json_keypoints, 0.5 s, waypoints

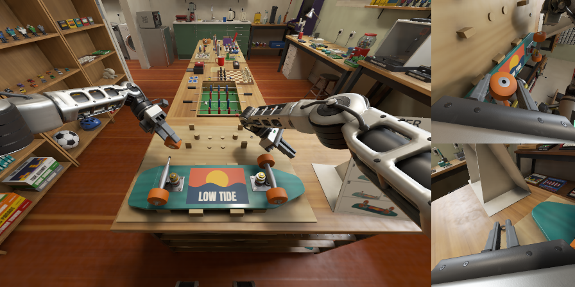R 476 -285 66, -45 -76 -47, -86 51 1, 12. L 480 145 123, -42 -65 -63, -41 -48 77, 52. Base. Head 0 45. Camera 121 0 473, 71 0 -71, 0 -100 0
{"right": {"points": [529.5, -193.3, 122.1, 489.4, -292.7, 65.8, 461.8, -276.5, 66.0]}, "left": {"points": [531.0, 223.0, 199.0, 465.4, 127.6, 151.2, 495.2, 162.5, 95.3]}, "base": [0.0, 0.0, 0.000], "head": [-0.002, 0.786]}

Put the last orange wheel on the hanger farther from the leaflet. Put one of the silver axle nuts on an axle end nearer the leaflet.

{"right": {"points": [529.7, -193.7, 122.6, 484.2, -289.6, 65.8, 466.9, -279.5, 66.0]}, "left": {"points": [527.2, 243.0, 227.6, 470.5, 151.3, 166.4, 471.3, 198.8, 126.1]}, "base": [-0.4, 0.0, 0.000], "head": [-0.004, 0.784]}
